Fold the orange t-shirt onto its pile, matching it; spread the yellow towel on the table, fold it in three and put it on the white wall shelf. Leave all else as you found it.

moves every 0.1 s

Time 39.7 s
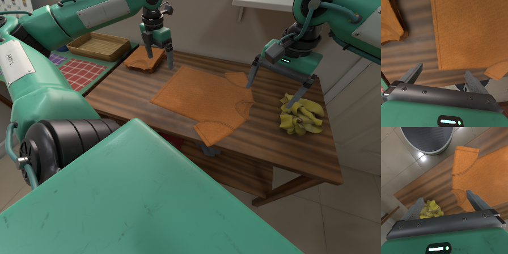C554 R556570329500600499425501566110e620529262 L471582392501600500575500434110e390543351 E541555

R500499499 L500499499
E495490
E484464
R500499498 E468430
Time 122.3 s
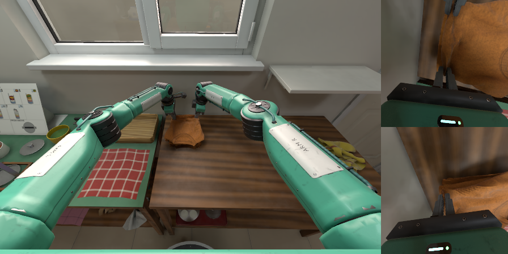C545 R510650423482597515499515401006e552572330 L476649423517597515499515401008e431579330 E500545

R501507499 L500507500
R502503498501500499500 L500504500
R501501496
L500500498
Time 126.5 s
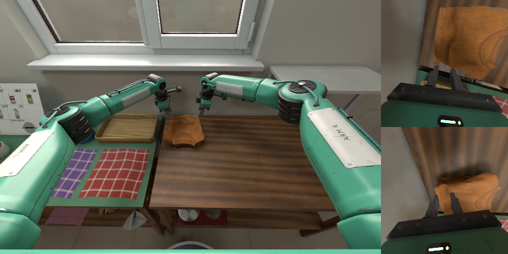C545 R517634414483597516500517401030e578555331 L470633414517597517503516401030e410573328 E500545

R512495470495502500500 L488496472495502500500e479496494
R512497466494501500500e522489495 L487496468494501500500
R513497462493501500500 L487497464493501500500
R513497462493501500500 L487497464493502500500
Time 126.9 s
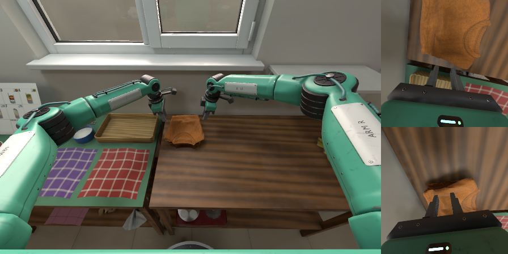C545 R521632401483598509497509400030e590548328 L465631401517598509501508400030e398571324 E500545

R512498465493501500500 L488498467493502500500
R510499473494501500500 L491498475494501499500
R506500481496501500500 L495499484496501500500
R503499490 L498499491498500500500
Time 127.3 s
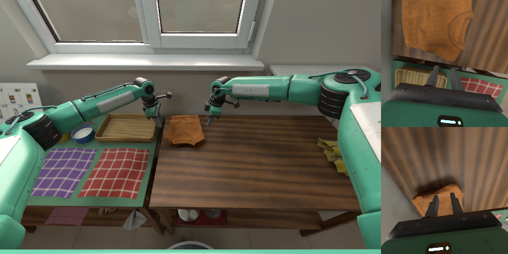C545 R525631389483599502496501400030e597546326 L461631391517598501499501400030e391572320 E500545

R501499496499500500500 L499500496499500500500
hold
L500499499
hold
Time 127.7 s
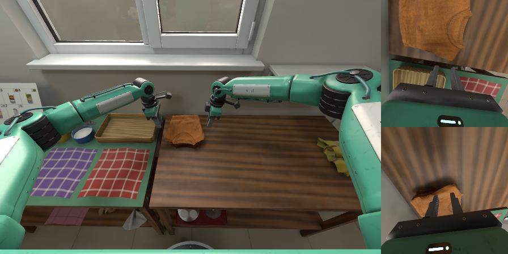C545 R526631388483599501496500400030e598546326 L460631390517598500499500400030e391572320 E500545

hold
hold
L501499499
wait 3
R501503498500500505500 L500503499500500495500
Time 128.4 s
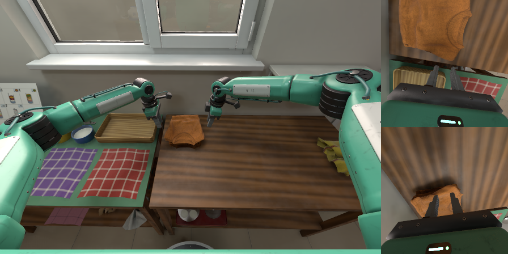C545 R525631389482598501496500400030e598546326 L461631390518598500499500400030e391572320 E500545

R502509498500500511500 L499509500500500489500
R505517497500500514500 L496516500500500486500
R506522497500500514503 L496521500500500486503
R506524497500500513500 L497523500500499486500e495520490
